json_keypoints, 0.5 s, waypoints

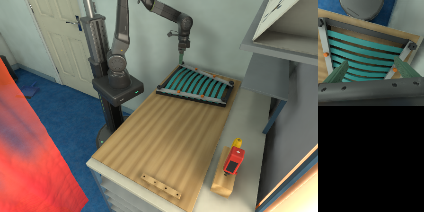R 319 331 181, 0 0 -100, -59 80 0, 110. Base. Camera 1010 -538 745, -53 52 -67, 69 72 1
{"arm": {"points": [319.2, 331.1, 301.0, 358.0, 278.4, 181.3, 280.8, 383.0, 180.8]}, "base": [0.0, 0.0, 0.000]}

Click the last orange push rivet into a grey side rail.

{"done": true}
